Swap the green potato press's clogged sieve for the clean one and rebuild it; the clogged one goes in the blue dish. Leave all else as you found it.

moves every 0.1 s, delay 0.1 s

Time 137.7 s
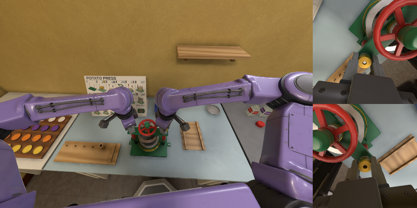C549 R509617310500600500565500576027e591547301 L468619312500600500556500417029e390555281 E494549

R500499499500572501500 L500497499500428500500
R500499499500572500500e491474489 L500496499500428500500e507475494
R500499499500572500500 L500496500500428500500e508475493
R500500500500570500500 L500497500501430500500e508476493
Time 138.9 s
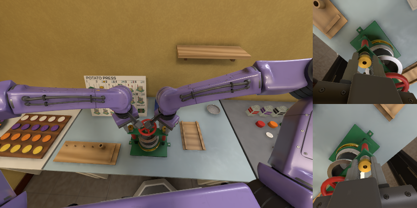C549 R509617310500600500575500434027e585528292 L467617312500600501582500557029e396536276 E494549

R500492500 L500492500e498500499
R502485502501499500500 L497486500500501500500
R509482513501494500500 L486482504500505500500
R518485525500488500500e519509498 L472485509500511500500
R527491538500482500500e525520502 L457491514500517500500
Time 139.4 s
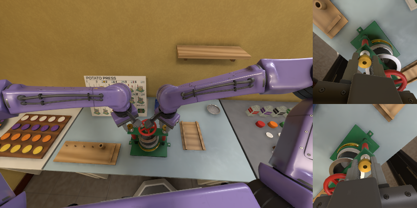C549 R510614311500600500576501435027e586528291 L466614312500600501583500556029e395536274 E494549

R533498547500479499500e526525504 L448498518499521500500
R534506550500477499500e523527506 L445505519499523501500
R532513548500476499500e517527508 L447512519500524501500
R526526544500476500500e511530513 L453525517500524501500
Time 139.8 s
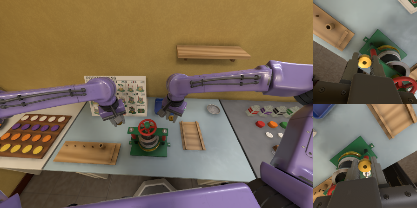C549 R519612324499600500588500453027e594534292 L452612318501600500592499538029e385542268 E494549

R520539540501477500500e505533516 L460539515500524501500
R512552535501478500500e498535520 L468552513500523501500
R507560531501479500500e493536521 L475560511500522501500
R502564527501479500500e489538522 L480564510501520500500
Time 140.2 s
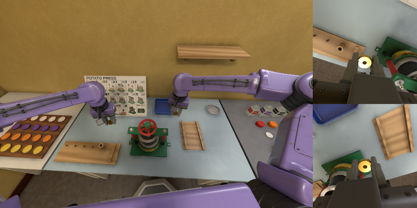C549 R527622338500600500597500477027e597545297 L438622323500600500599500512029e378552266 E494549

R501565524501480500500e488538520 L483565509501520500500
R500565523501480500500e486539519 L484565508501520500500
R501564522501481500500e484538517 L484564508500519500500
R500560519501484500500e485536514 L487559506500515500500
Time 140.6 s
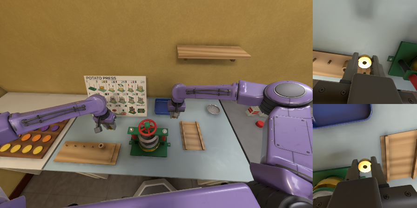C549 R528643346500600500600500500027e593557303 L432643326500600500599500489029e377562268 E494549

R500553513501489500500e486532511 L491552505500511500500
R499541507501494500500 L496540502501506500500
R499530502 L499529501
R499519500 L500518500
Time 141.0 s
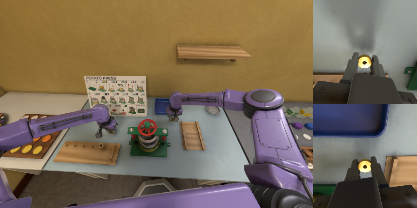C549 R528661351500600500599500514027e589567307 L428661328500600499597500475029e378570271 E494549

R499512500 L500512500
R500507500 L500506500
R500503500500500500515 L500503500500500500513
hold
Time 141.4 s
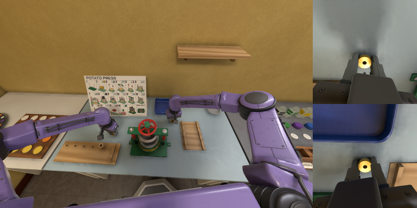C549 R528666352500600501599500515027e587570308 L428666328500600501597500474029e379572272 E494549

hold
hold
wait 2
R498494500 L501494500
R498485499 L501485500
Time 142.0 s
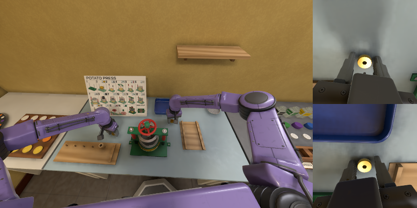C549 R528666352500600500599500515041e587570308 L428666328500600500597500474042e379572272 E494549

R499467497e509484495 L502468499e495488492
R500451493 L504452497e494483490
R500440487500500501500 L509441494e493478487
R499436481 L513436493e496477490
